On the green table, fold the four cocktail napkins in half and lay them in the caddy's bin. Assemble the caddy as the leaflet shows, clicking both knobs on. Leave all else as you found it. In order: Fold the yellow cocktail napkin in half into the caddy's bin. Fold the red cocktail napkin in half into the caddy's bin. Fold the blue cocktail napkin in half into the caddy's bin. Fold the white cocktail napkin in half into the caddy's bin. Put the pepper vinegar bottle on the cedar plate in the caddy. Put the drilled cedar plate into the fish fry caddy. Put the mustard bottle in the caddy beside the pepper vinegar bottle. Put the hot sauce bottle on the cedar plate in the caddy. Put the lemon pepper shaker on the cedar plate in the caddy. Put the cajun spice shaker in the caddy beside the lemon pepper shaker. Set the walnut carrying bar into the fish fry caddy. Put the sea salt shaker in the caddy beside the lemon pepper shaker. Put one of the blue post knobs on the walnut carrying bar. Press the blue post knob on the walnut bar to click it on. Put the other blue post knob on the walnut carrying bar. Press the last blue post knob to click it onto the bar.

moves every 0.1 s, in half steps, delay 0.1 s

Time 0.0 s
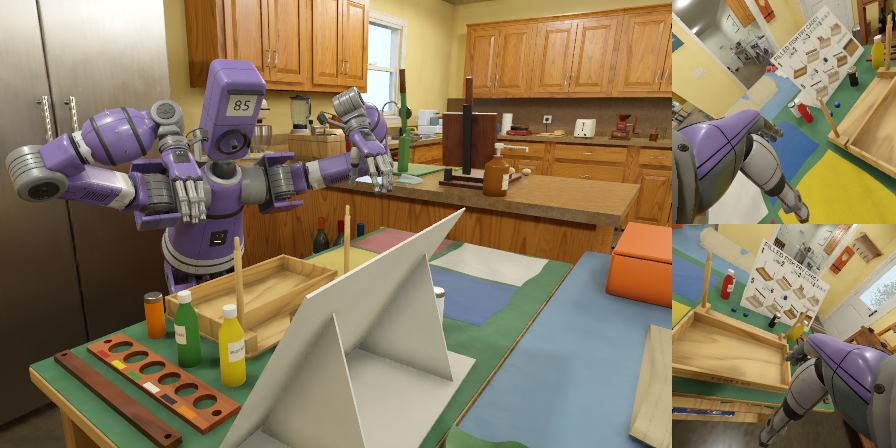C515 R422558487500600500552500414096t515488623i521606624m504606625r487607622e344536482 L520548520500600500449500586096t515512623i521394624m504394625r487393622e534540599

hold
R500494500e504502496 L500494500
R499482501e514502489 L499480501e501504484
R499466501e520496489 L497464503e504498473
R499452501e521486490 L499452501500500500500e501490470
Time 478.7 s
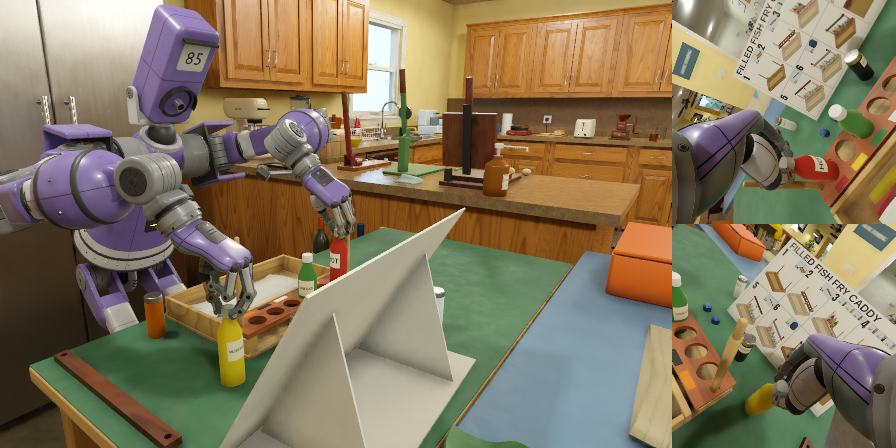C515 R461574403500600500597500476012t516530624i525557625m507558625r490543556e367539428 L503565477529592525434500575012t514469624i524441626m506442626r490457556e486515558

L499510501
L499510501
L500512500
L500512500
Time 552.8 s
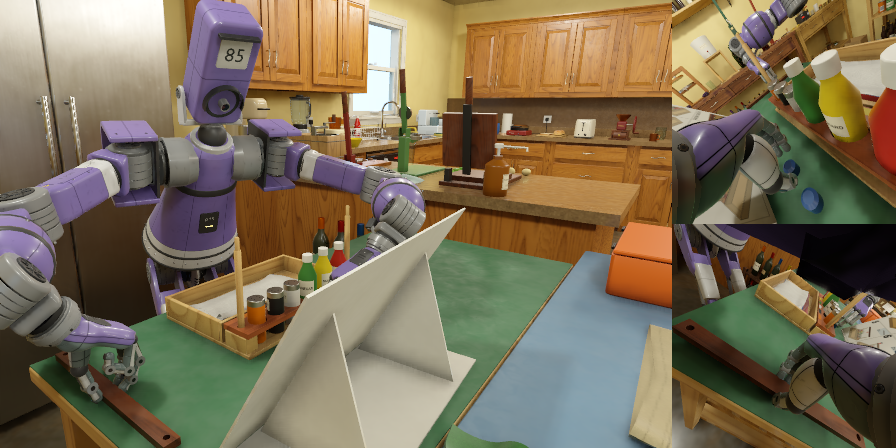C515 R417602393500600500562500579018t515529625i523562625m506562625r489543556e368548433 L506599445489599497580511559033t515477624i524429625m507428625r490460566e530551532

L500512500
L500510500
Rt501526491
L501502499
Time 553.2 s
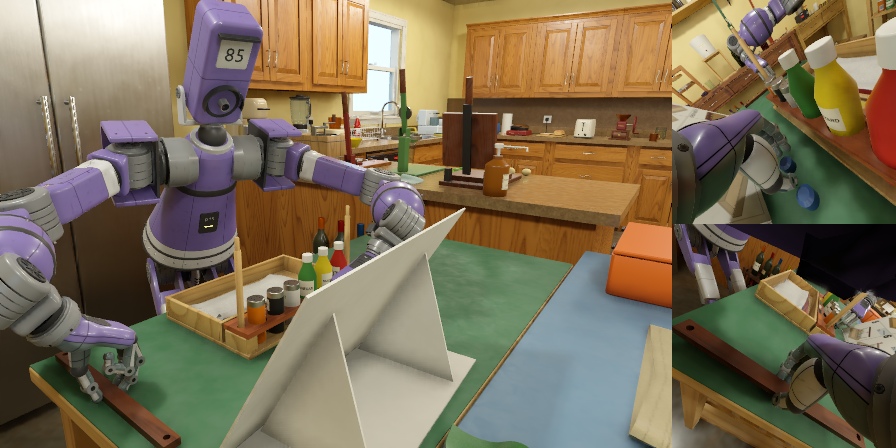C515 R417602393500600500562500579018t515529625i523562625m506562625r489543556e368548433 L506601445489599497580511559033t515477624i524429625m507428625r490460566e530552532

hold
hold
Lt500497500i500502500m500502500
Lt500495500i500504500m500505500
Lt500495500i500504500
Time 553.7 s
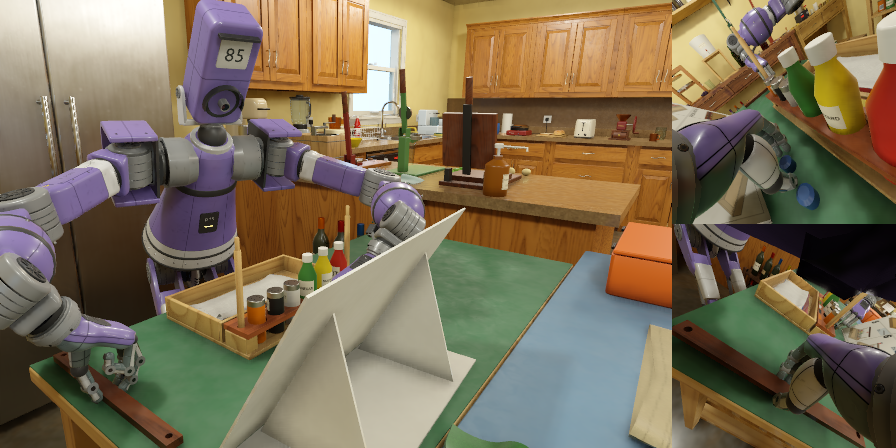C515 R417602393500600500562500579018t514529625i523562625m506563625r489543556e368548433 L506601445489599497580511559031t515476625i524430625m507429625r490460566e530552532

Lt500495500i500504500m500505500
Lt500496500i500504500m500505500
Lt500496500i500504500m500505500
Lt500496500i500504500m500505500
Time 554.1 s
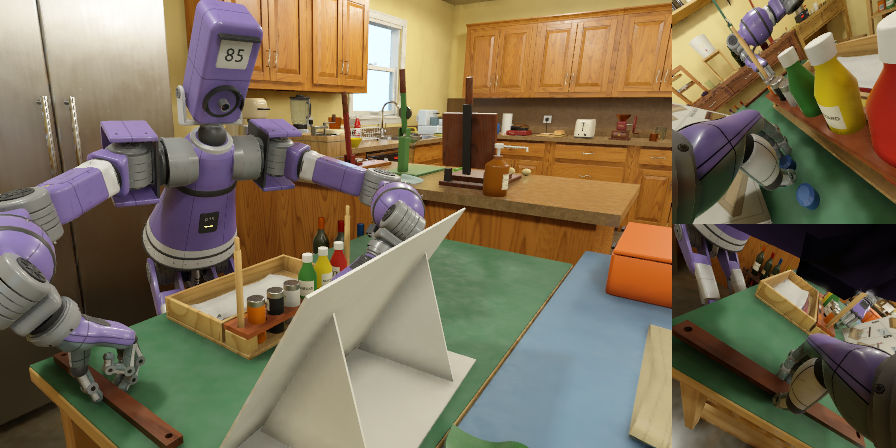C515 R417602393500600500562500579018t514529625i523562625m506563625r489543556e368548433 L506601445489599497580511559019t515470625i524435625m507436625r490460566e530552532

Lt499500500i500504500m499500500
Li500505500
Lt500493498i500502499m500504498
Lt502479493i499507497m500510496r500500498
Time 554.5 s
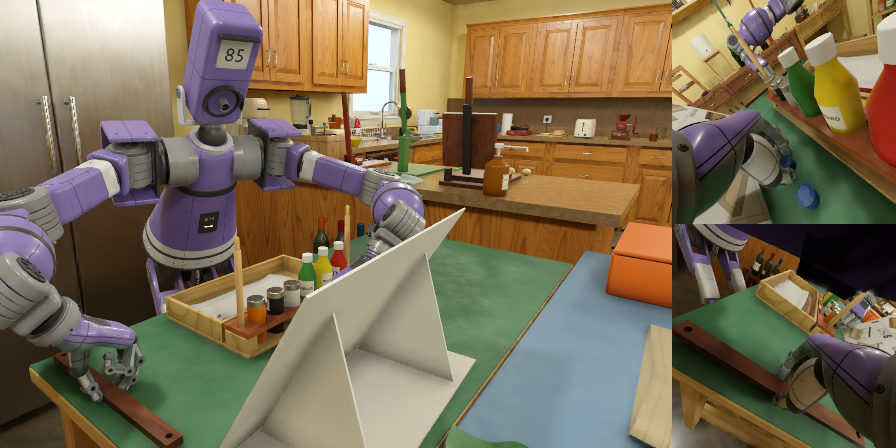C515 R417602393500600500562500579018t514529625i523562625m506563625r489543556e368548433 L506601445489599497580511559017t515470625i524439626m506437625r490460566e530552532

Lt503477492i498507497m500511496r500500497
Lt503476492i498509497m499512496
Lt503476491i498511497m499513495r500500497
Li498511496r500500497
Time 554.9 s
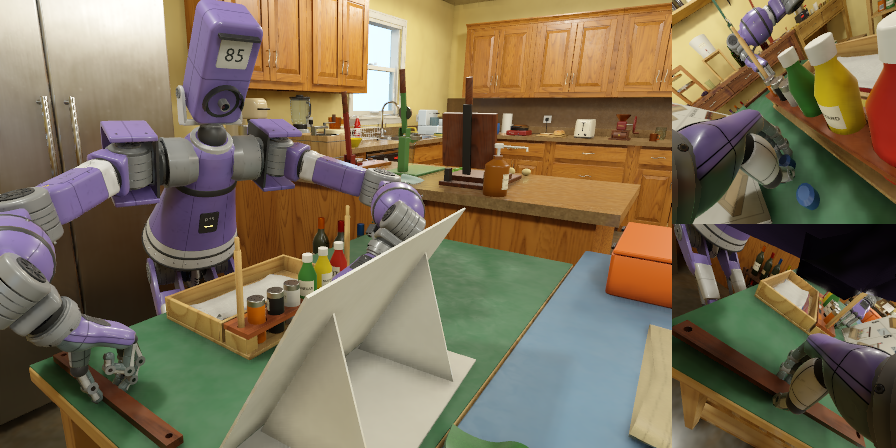C515 R417602393500600500562500579018t514529625i523562625m506563625r489543556e368548433 L506601445489599497580511559013t516466624i524438625m506438625r490460563e530552532

Lt502477491
Lr500500497
hold
hold
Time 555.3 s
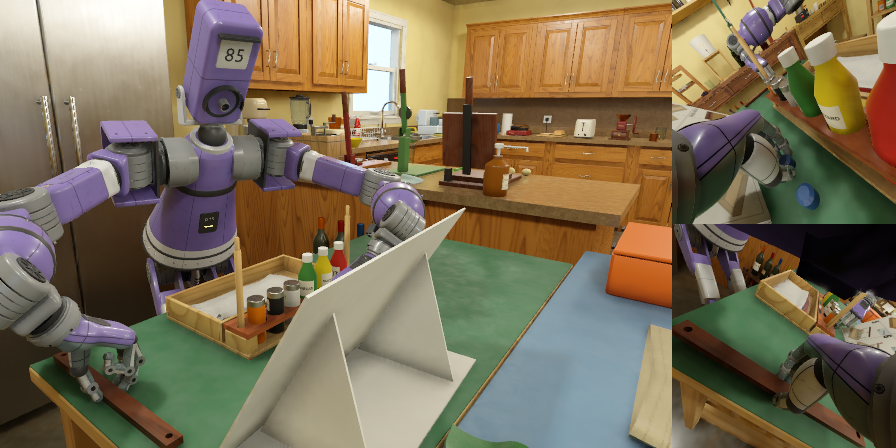C515 R417602393500600500562500579018t514529625i523562625m506563625r489543556e368548433 L506601445489599497580511559013t516466624i524438625m505438625r490460559e530552532

L500490500r500499498
R500498500 L500478500
R500488500 L500470500
R500478500 L500468500r500499499
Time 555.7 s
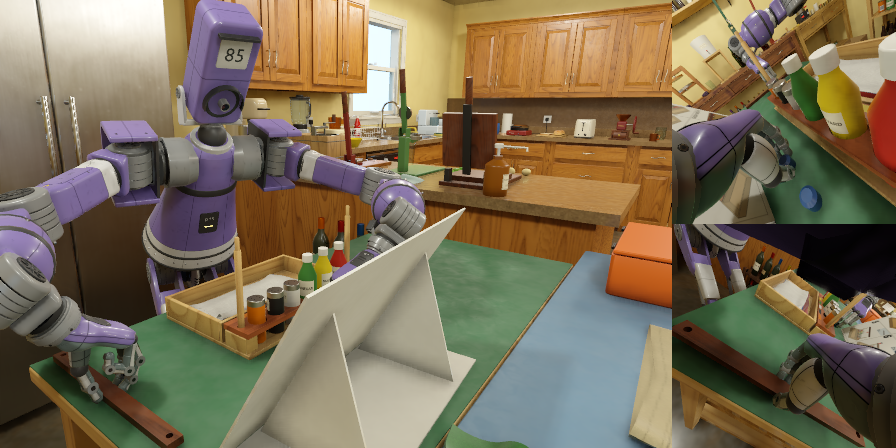C515 R417601393500600500562500579018t514529625i523562625m506563625r489543556e368548433 L506598445489599497580511559013t516466624i524438625m505438625r490459557e530551532

R500470500t503526491i499488496 L499462501
R500470500 L500458500
R500468500 L503448500500496500500t501477491r499499499
R501468501 L506442503500494500500e509468508
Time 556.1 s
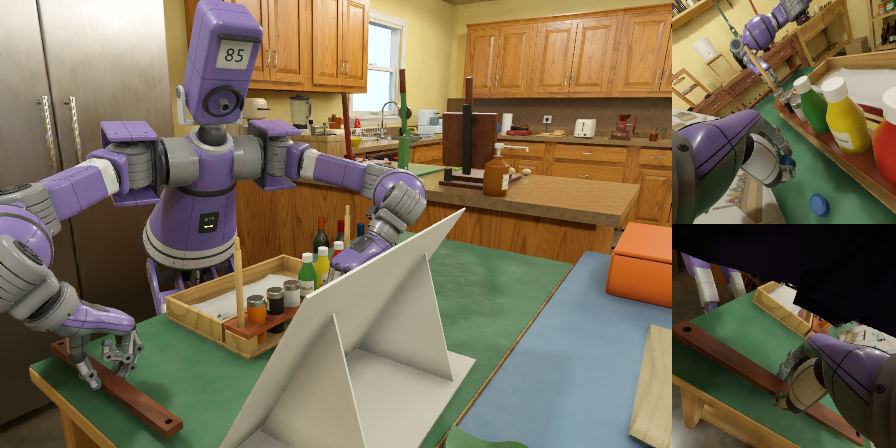C515 R417595393500600500562500579018t514529625i523562625m506563625r489543556e367545433 L506589445489599497579511560013t516466624i524438625m505438625r490458556e531547532

R501464501 L509436506500494500500e509466508
R501462501500502500500 L510432507500494500500e507466510
R501460501 L514430508500492500500e507466510
R501458501500502500500 L518430510500492500500e507466513
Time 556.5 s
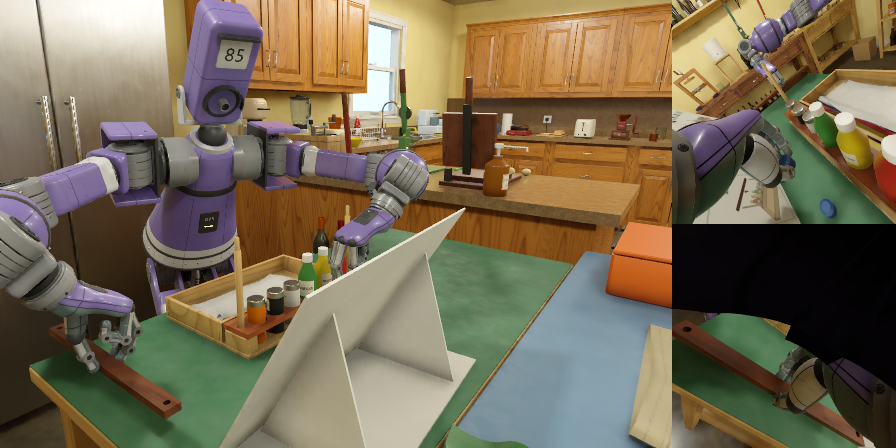C515 R417588393500600500562500578018t514529625i523562625m506563625r489543556e367542432 L508575447490599496576510564013t515466624i524439625m505438625r489457556e533540534

R503454503500502500500 L523434514500488500500e509468517
R503452503500504500500 L526440517500486500500
R504448504500504500500 L528444522500484500500
R504444504500504500500 L533448527500484500500
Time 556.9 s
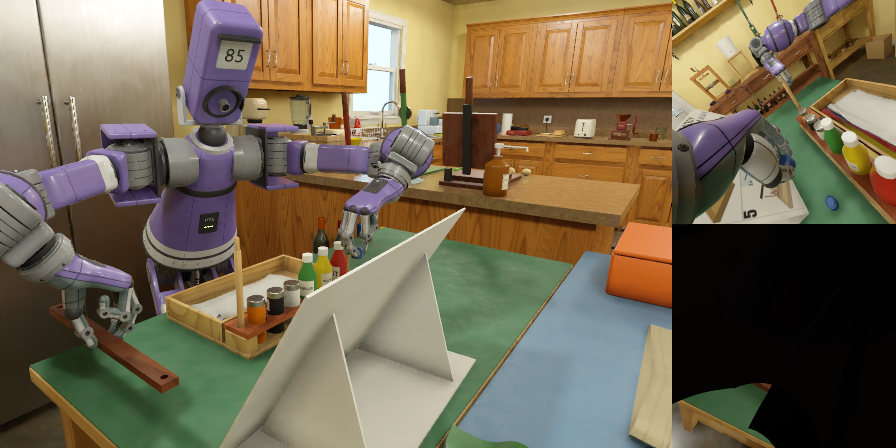C515 R418578394500600500564500577018t514529625i523562625m506563625r489543556e366539432 L513562450490599495570511571013t515466624i524439625m505438625r489457556e535534539

R506442506500504500500 L536454529500484500500
R507442507500506500500 L537460531500486500500
R511440508500510500500e496470501 L533466529500486500500
R516436513500516500500 L531472528500488500500
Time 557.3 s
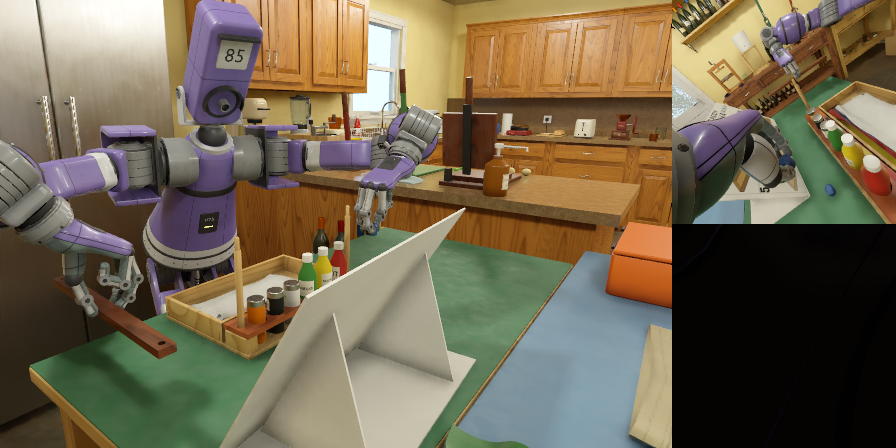C515 R420566395500600500568500574018t514529625i523562625m506563625r489543556e366534432 L520554456491599494562511578013t515466624i524439625m505438625r489457556e536531546

R523432520501522499500 L530478527501490499500m501513493
R530430524501524499500 L527482524501492499500
R537434528500526500500t504526491 L523484520500492500500
R541440532500528500500 L521486518500494500500
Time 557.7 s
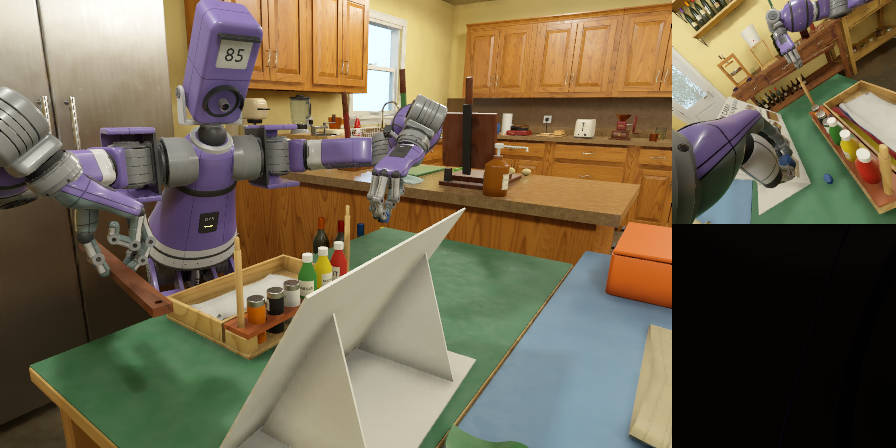C515 R425552400500600500579500561018t514529625i523562625m506563625r489543556e364529433 L526550461492599493556510582013t515467624i524439625m507438625r489457556e537529551

R541458535501528499500 L513492510
R541468535501528499500
R541480535501530499500e486490503 L500500500
R543484536500530500500e484490504
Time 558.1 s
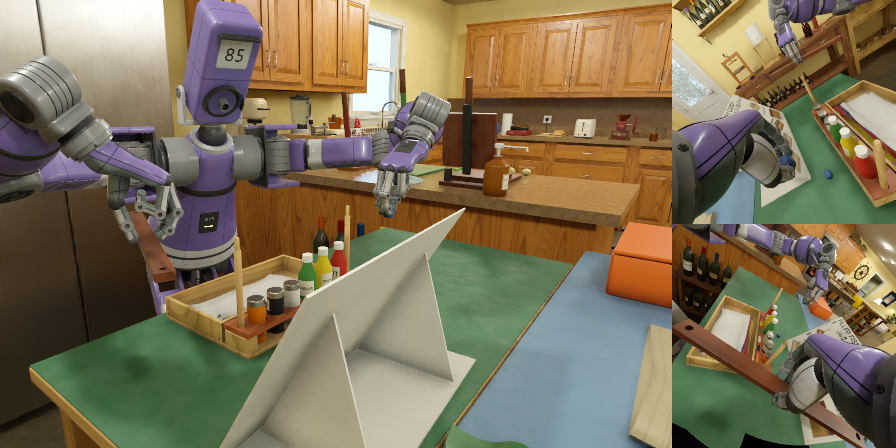C515 R434545407500600500590500544018t515529625i524562625m506562625r489543556e361527434 L528549462492599493556510583013t515467624i524439625m507438625r489457556e537529551

R544486538500530500500e490490504 L500500500500498500500
R546488539500530500500
R546488539501532499500 L500500500
R546490539501532499500
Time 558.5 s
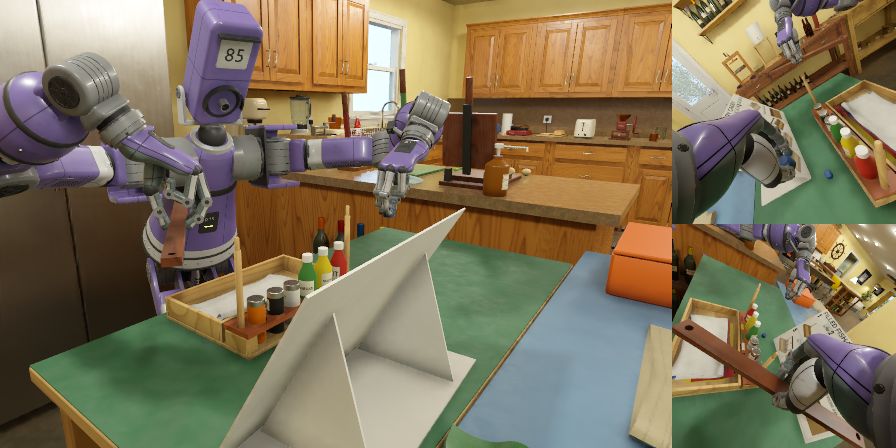C515 R443542415499600500597500523018t515529625i524562625m506562625r489543556e361525434 L528549462492599493555510583013t515467624i524439625m507438625r489457556e537529552

R546492539501530499500
R546494539499528499500
R544496541499528499500
R543496542500528500500e514482500
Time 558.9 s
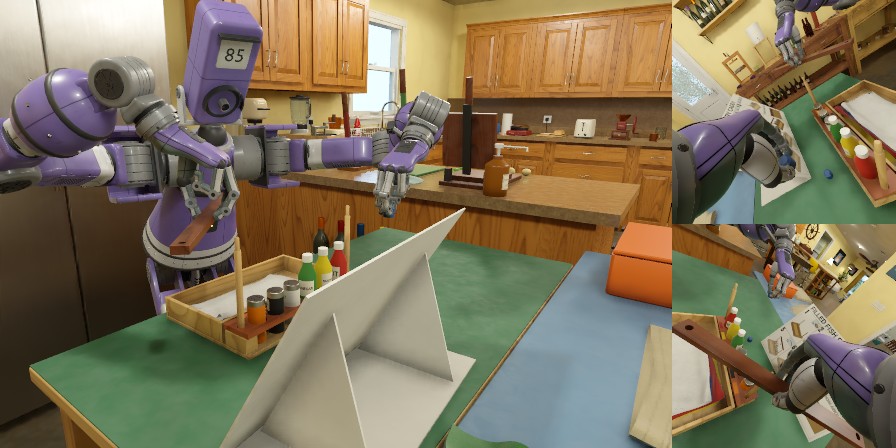C515 R453541423500600500600500503018t515529625i524562625m506562625r489543556e363523434 L528549462492599493555510583013t515467624i524439625m507438625r489457556e537529552

R543498539501528499500e517480500 Le500494503
R541500538501528499500
R537500537500526500500
R537502537500526500500
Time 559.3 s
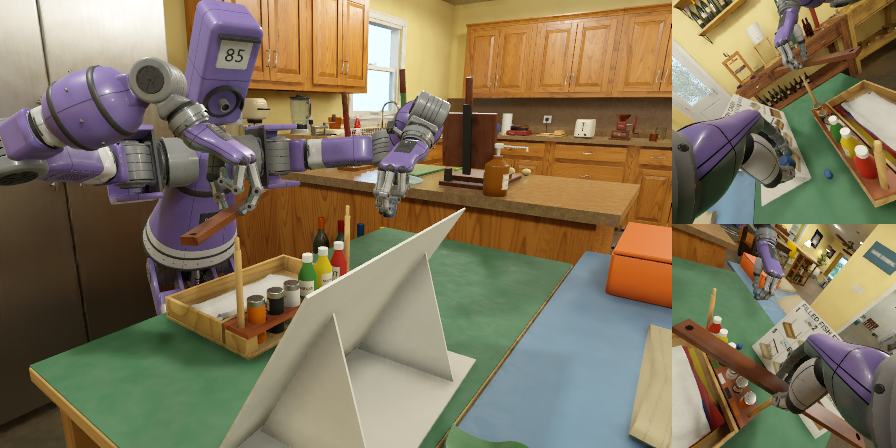C515 R461541431500600500598500483018t515529625i524562625m506562625r489543556e367519433 L528549462492599493555510583013t515467624i524439625m507438625r489457556e537528552

R536502535500524500500
R533502535499522499500
R531502534499520499500
R530502532500520500500
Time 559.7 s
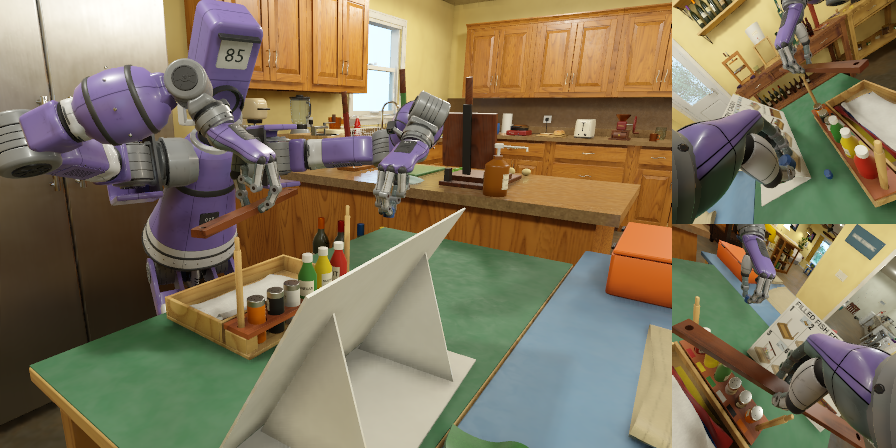C515 R468541438500600500594500467018t515529625i524562625m506562625r489543556e374516433 L528549462492599493555510583013t515467624i524439625m507438625r489457556e537528552

R529502531500520500500e533478504 Lt503477491
R527502530500518500500e534478505
R526504528500516500500e534482505
R526504525500516500500e537486505
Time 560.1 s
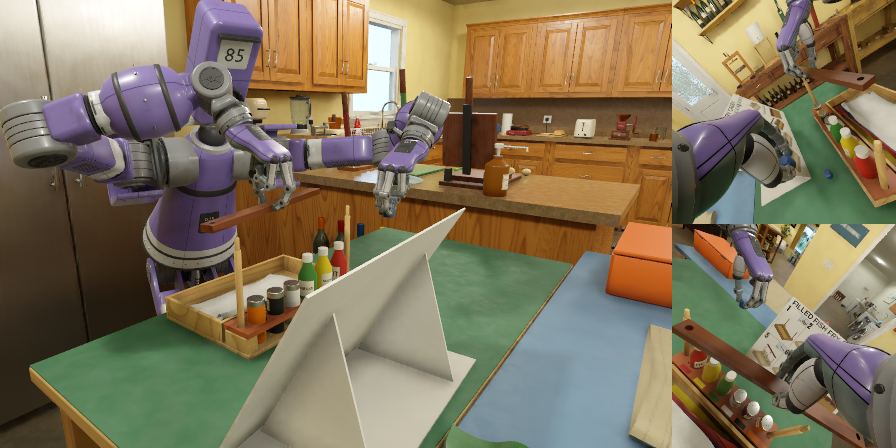C515 R474542444500600500589500455018t515529625i524562625m506562625r489543556e381512434 L528549462492599493555510583013t516467624i524439625m507438625r489457556e537528552

R524504524500514500500e531486505
R521502524500512500500
R520504522500512500500
R520506522500512500500
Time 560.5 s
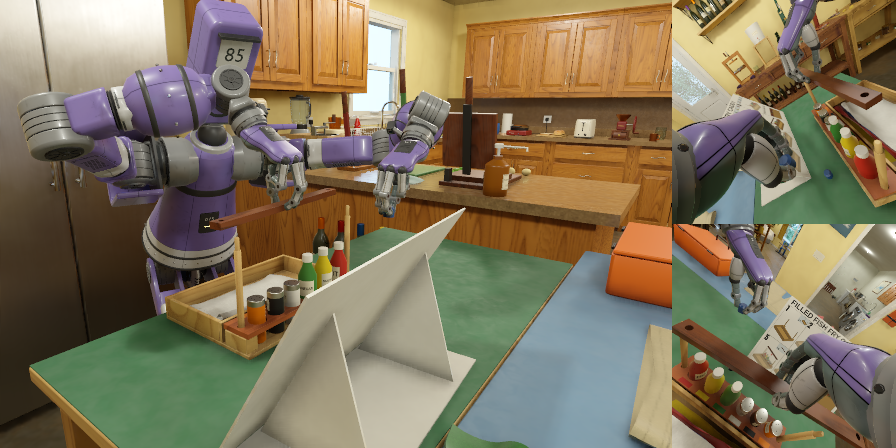C515 R478543449500600500584500446018t515529625i524562625m506562625r489543556e388509435 L528549462492599493555510583013t516467624i524439625m507438625r489457556e537528552

R521508521500510500500
R520510522500510500500
R519510521500510500500
R517510520500508500500
